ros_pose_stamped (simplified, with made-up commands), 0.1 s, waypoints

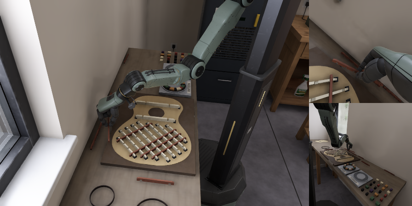R 274 678 65, 1 0 -100, 73 68 1, 0, tips 19 46 148, 22 66 150, 8 54 76, -14 50 68. Base. Camera -423 1206 865, 50 -61 -61, -75 -66 5
pose: {position: {x: 0.2737, y: 0.6779, z: 0.0645}, orientation: {x: 0.399, y: 0.917, z: 0.003, w: 0.004}}
gripper: {position: 0.0000}
thumb: {thumb_x: 0.0194, thumb_y: 0.0461, thumb_z: 0.1485}
index: {index_x: 0.0219, index_y: 0.0664, index_z: 0.1500}
middle: {middle_x: 0.0080, middle_y: 0.0539, middle_z: 0.0763}
ring: {ring_x: -0.0137, ring_y: 0.0505, ring_z: 0.0678}
base: {forward: 0.0000, left: 0.0000, turn_left: 0.000}

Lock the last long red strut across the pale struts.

pose: {position: {x: 0.2634, y: 0.6704, z: 0.0716}, orientation: {x: 0.326, y: 0.945, z: 0.004, w: 0.004}}
thumb: {thumb_x: 0.0204, thumb_y: 0.0535, thumb_z: 0.1464}
index: {index_x: 0.0229, index_y: 0.0588, index_z: 0.1474}
middle: {middle_x: 0.0079, middle_y: 0.0539, middle_z: 0.0760}
ring: {ring_x: -0.0137, ring_y: 0.0514, ring_z: 0.0675}
base: {forward: -0.0001, left: 0.0000, turn_left: -0.001}
